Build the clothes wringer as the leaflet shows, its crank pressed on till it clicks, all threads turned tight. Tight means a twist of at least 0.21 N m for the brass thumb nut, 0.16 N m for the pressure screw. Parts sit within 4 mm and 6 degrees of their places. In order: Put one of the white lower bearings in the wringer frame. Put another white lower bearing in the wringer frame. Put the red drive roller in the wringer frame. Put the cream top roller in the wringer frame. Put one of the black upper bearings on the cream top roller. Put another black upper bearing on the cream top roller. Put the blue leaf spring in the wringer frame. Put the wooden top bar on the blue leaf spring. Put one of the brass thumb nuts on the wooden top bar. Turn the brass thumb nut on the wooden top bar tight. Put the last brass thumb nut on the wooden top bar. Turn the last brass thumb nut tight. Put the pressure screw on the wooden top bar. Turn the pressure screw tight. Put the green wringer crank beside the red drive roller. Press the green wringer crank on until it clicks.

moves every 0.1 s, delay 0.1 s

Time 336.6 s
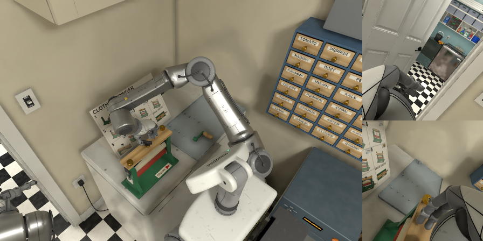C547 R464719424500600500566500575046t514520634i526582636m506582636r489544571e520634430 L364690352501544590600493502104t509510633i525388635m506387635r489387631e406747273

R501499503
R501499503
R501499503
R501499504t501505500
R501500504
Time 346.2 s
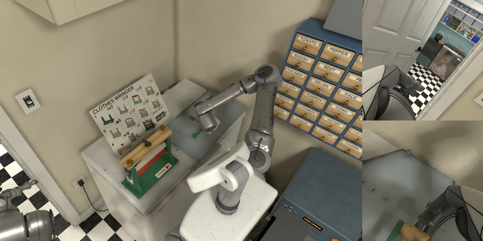C547 R539768479489599509550498586018t516533634i525567635m506566635r489546561e598666464 L364689352501544590600493502104t509510633i525388635m506387635r489387631e406747273

R477486507504472499500t503533486
R476486507504471500500t503533486
R476485507504471500500t502533486
R476485507504471501500t502533486e512496493
R476485507504471502500t502533486
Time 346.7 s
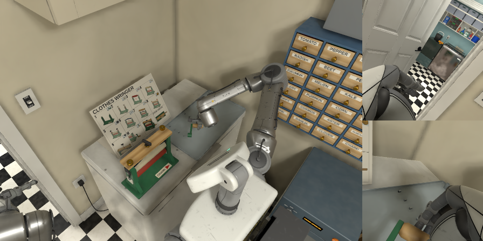C547 R525760483486599509499491600017t516533634i525567635m506566635r489546560e604664461 L364690352501544590600493502104t509510633i525388635m506387635r489387631e406747273

R476485507504471502500t502533486
R477486507504471502500t502533486
R477486508504471503500t502533486e512506496
R477486507504472503500t502533486
R476486505503472503500t502533486
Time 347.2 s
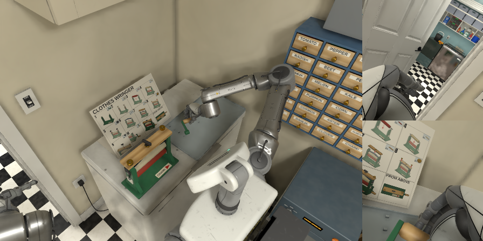C547 R511753487480598507448483584017t516533634i525567635m506566635r489546560e611664459 L364690352501544590600493502104t509510633i525388635m506387635r489387631e406747273

R473487497502477503500t502533486e492500504
R471491485502486503500t502533486e484501508
R472497476501493502500t501533486
R477501475t501533486
R482503477t501533486
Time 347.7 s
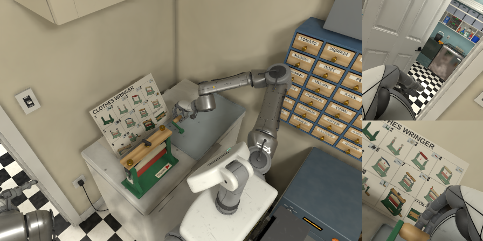C547 R496749481476597504426479564018t516533634i525567635m506566635r489546560e603664462 L364690352501544590600493503104t509510633i525388635m506387635r489387631e406747273

R484505480t501533486
R486506482t501533486
R488506484t501533486
R492503489t501533486
Rt501533486
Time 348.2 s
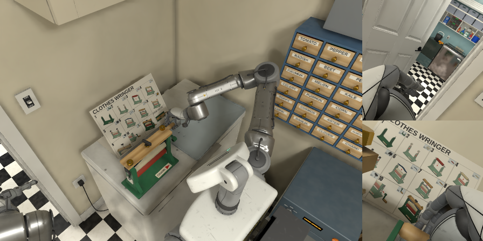C547 R487752471475597504426479564018t516533634i525567635m506566635r489546560e593665466 L364690352501544590600493503104t509510633i525388635m506387635r489387631e406747273

Rt501533486
Rt501533486
R501499499t501533486
R500499499499499500500t500533486
Rt500533486
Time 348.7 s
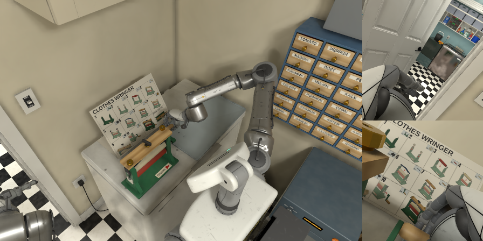C547 R487752471475597504426479564017t516533634i525567635m506566635r489546560e593665466 L364690352501544590600493502104t509510633i525388635m506387635r489387631e406747273

R500499499499498500500t500533486
R499499498498498499500t500533486
R498499497t500533486
R498499496t500533486
R498499495t500533486m500486493
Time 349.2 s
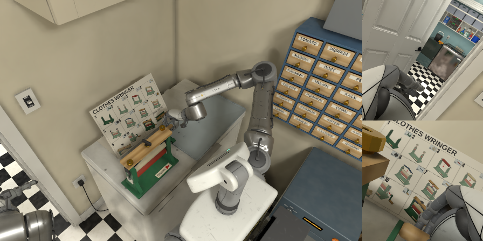C547 R486752470476597501424481563018t516533634i525567635m506566635r489546560e592665466 L364690352501544590600493502104t509510633i525388635m506387635r489387631e406747273

R498499495t500533486
R497499495t500533486
R497499495t500533486
R498499496t500533486
R498499496t499533486
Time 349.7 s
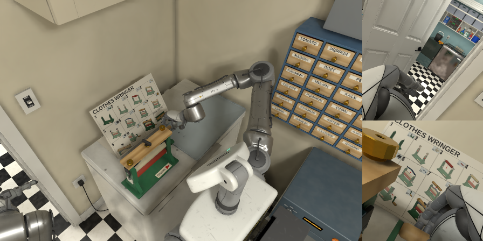C547 R484752467476597501424481563018t516533634i525567635m507566635r489546560e590665466 L364690352501544590600493502104t509510633i525388635m506387635r489387631e406747273

R499499496t499533486
Rt499533486e495497500
Rt499532486
Rt499532486
Rt499532486
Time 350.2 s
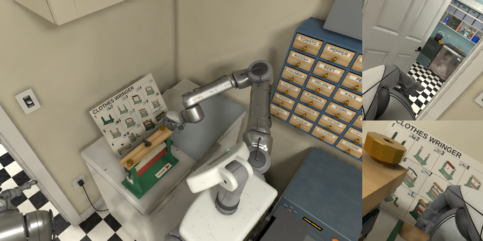C547 R484752467476597501424481563018t516533634i526567636m507566635r489546560e588664466 L364690352501544590600493502104t509510633i525388635m506387635r489387631e406747273

Rt499532487i498483494
Rt499532487
Rt499532487
Rt499532487
Rt499532487
Rt499532487
Rt499532487
R501500499t498529488i498485494m499487494
R501507499t497522492i499488496m499490496
R500514499499500499500t496517494i499491497m499492497
R501518498t495513496i499492498m499493498
R503520497499499499500t495509498i499492498m499493497
R505519495499499499500t495507499i499492498m499494497
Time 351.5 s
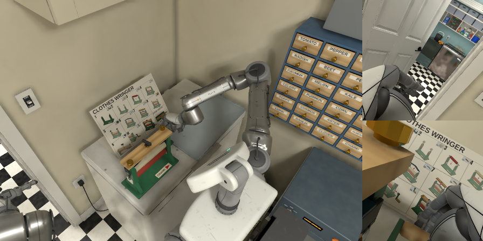C547 R484759467477597500424483563018t516534633i527569636m507568636r489546560e586668468 L364690352501544590600493502104t509510633i525388635m506387635r489387631e406747273

R507518493t495506499i499493498
R509516491499500499500t496505498
R511514489t496504499m500496499
R513512487499500499500t496502499i499494498
R514510486t496501500
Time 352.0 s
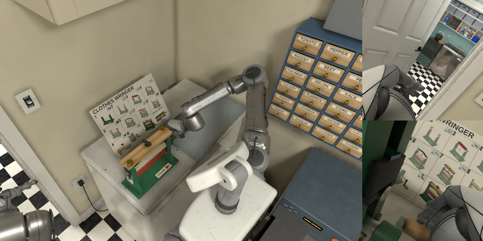C547 R487769463480598498424486563016t516537633i527569636m506568636r489546560e586673470 L364690353501544590600493502104t509510633i525388635m506387635r489387631e406747273

R515506485499499499500t500502500i498492498m500496498e503503500
R516503484t499502500e504500499
R515500484500500499500t499501500r500500501
R511498487t499500500
R505496493t500501499i499493498m500497498
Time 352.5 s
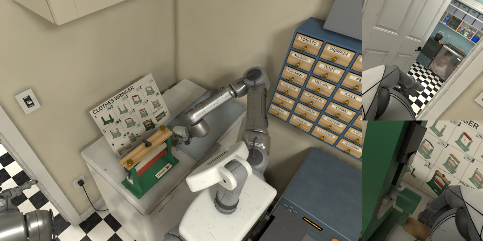C547 R495774457482598496424489564016t516536633i526569636m506567636r489546561e588675470 L364690353501544590600493502104t509510633i525388635m506387635r489387631e406747273

Rt500505499
Rt501506498i500495499m500498499
R500499499t501507498
R501499499
hold
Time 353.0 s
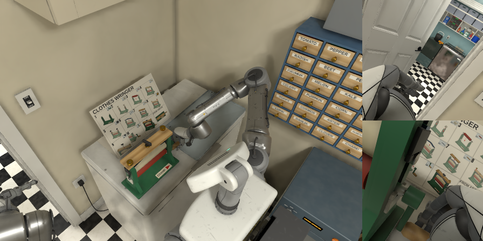C547 R495773456482598496424488563019t516533634i526568636m506567635r489546561e588675470 L364690352501544590600493502104t509510633i525388635m506387635r489387631e406747273

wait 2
Ri499496499
Rt501503500i500498500m500499500
Rt500499500i500501500m500501500
hold
Ri500501500m500501500
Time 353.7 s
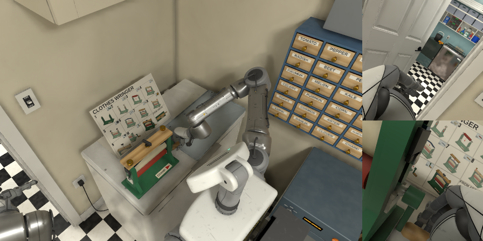C547 R495773456482598496424488563021t515531634i526569637m507568635r489546561e589675470 L364690352501544590600493502104t509510633i525388635m506387635r489387631e406747273

Rt500499500i500501500m500501500
Rt500498500i500502500m500502500
Rt499494500i500506500m500505500r500499502
Rt499492500i499509499m500508500r500498505
Rt499494500i499507499r500499506
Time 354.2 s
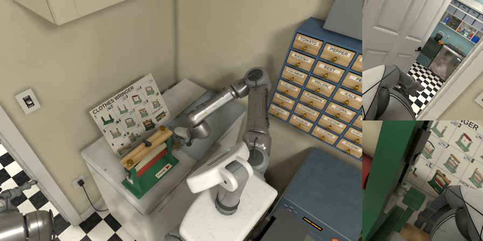C547 R495773456482598496424488563032t514526634i526575636m507574635r489545563e589675470 L364690352501544590600493502104t509510633i525388635m506387635r489387631e406747273

Rt500498500r500499506
Ri500501500r500499505
Ri500499500
hold
Rr500500501
hold
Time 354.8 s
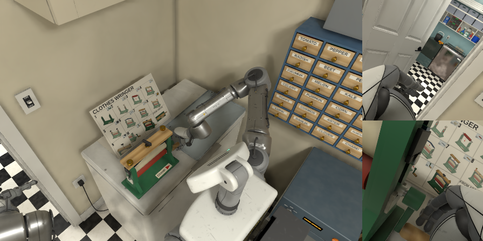C547 R495773456482598496424488563038t514524634i525578636m507577636r489544571e589675470 L364690352501544590600493502104t509510633i525388635m506387635r489387631e406747273

hold
R502492500
R504483499
R507477497500501500500
R508475494499501500500
R510475491498502501500
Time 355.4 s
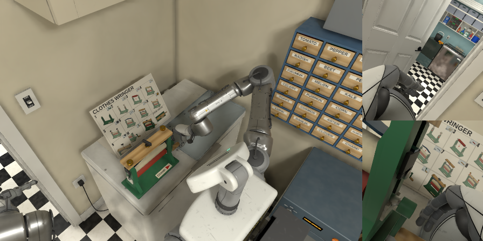C547 R498764455482598496424488564038t514524634i525578636m507577636r489544571e594670467 L364690352501544590600493502104t509510633i525388635m506387635r489387631e406747273

R511476488498502501500
R509481490498502500500
R506488493
R504494496
hold
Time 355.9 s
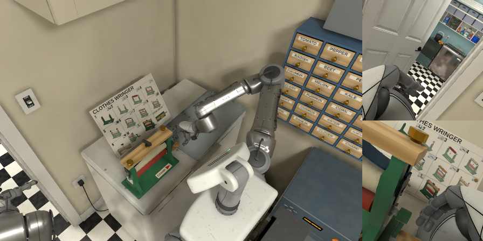C547 R501756451481598494426489567038t514524634i525578636m507577636r489544571e601666464 L364690352501544590600493502104t509510633i525388635m506387635r489387631e406747273

hold
hold
R500500499500500501500
R498499498
R497499497
R497499496
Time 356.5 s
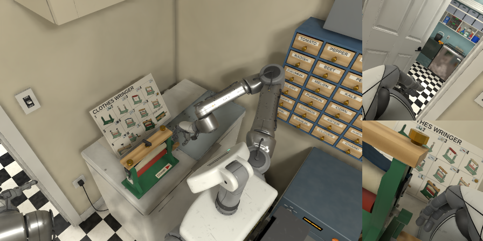C547 R500756450480598494426489567038t514524634i525578636m507577636r489544571e600667464 L364690352501544590600493502104t509510633i525388635m506387635r489387631e406747273

R497499496500501500500e492497503
R498499496e491497502
R498499495e492498502
R498500496e492499502
R498500497
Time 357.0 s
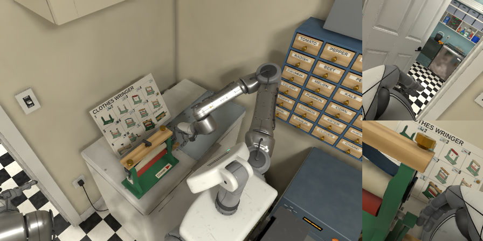C547 R499756448480598494427489567037t514524634i525577636m507577636r489544571e597666465 L364690352501544590600493502104t509510633i525388635m506387635r489387631e406747273

R498499496
R498499496
R498499496i501501500
R497499495
R497499495i502501500
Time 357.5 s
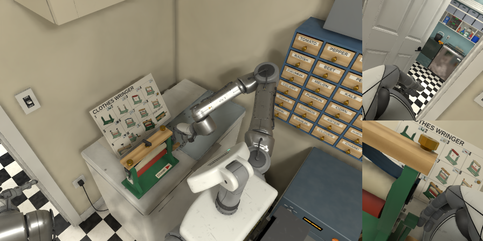C547 R498756447480598495428489568037t514524634i524577635m507577636r489544571e594665465 L364689353501544590600493502104t509510633i525388635m506387635r489387631e406747273

R497499494i503502500
R496499494
R496499494
R495499493i504502501
R495499492i504503501
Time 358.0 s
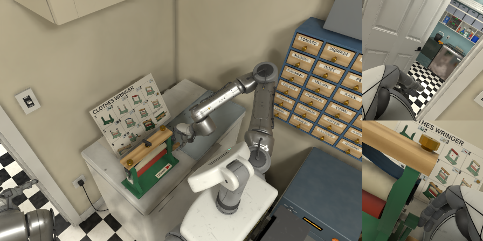C547 R498756447480598495428489569037t514524634i523576635m507577636r489544571e593665466 L365689353501544590600493502104t509510633i525388635m506387635r489387631e406747273

R495499492
Ri505503501
hold
Ri506504501
R495500493
hold
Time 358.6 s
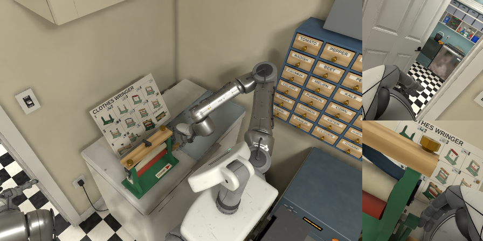C547 R498756447480598495429489569037t514524634i523576635m507577636r489544571e592665466 L365689353501544590600493502104t509510633i525388635m506387635r489387631e406747273

R498500496t499497500i508508501m500504500
R503500502t499493500i509513500m500507500
R506495510t498490500i509518500m500510500
R507487517t498489500i508523499m500511500
R507479524t498490500i501517499m500510500
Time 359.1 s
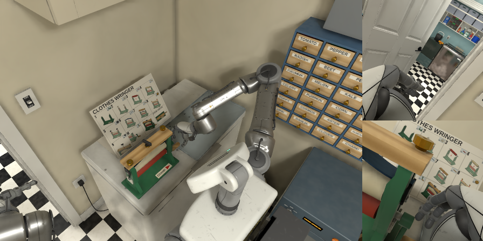C547 R499753451480598495427489568060t513514634i533594635m507588636r489544571e600665463 L364690352501544590600493503104t509510633i525388635m506387635r489387631e406747273

R507471529i495502500
R505471527i492495501
R503477519
R502486510
R501495504i499499500
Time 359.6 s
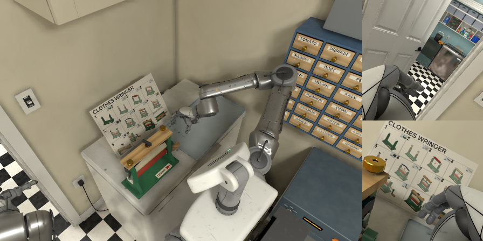C547 R501741463480598494427489567070t512508634i526594636m507594636r489544571e611664458 L364690352501544590600493502104t509510633i525388635m506387635r489387631e406747273

hold
hold
R501499499
hold
hold
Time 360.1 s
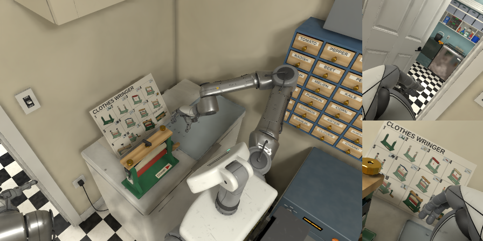C547 R501741463480598494427489567070t512508634i526594636m507594636r489544571e612664458 L364690352501544590600493502104t509510633i525388635m506387635r489387631e406747273

hold
hold
hold
hold
hold
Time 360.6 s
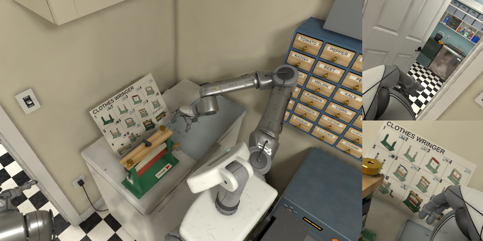C547 R501741463480598494427489567070t512508634i526594636m507594636r489544571e612664458 L364690352501544590600493502104t509510633i525388635m506387635r489387631e406747273

done
